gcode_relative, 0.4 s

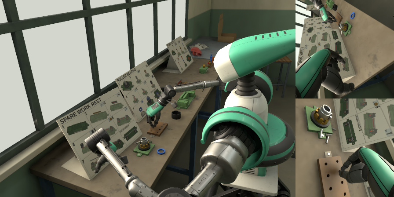R 512 -228 38, 7 -12 -99, 70 72 -4, 0, tips 16 40 125, 17 54 125, 6 43 69, -10 41 61, -21 40 55. L 495 283 147, 42 6 -91, -2 100 6, 39, tips 15 -10 125, 15 -83 126, 6 -44 74, -10 -40 66, -22 -39 59. Base. Camera -14 896 782, 40 -81 -42, -90 -43 -3

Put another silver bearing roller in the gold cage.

T1 G91 G1 X0.5 Y-0.3 Z2.6
T2 G91 G1 X0.0 Y0.0 Z0.0 A0.0 B0.0 C0.0 S38.6
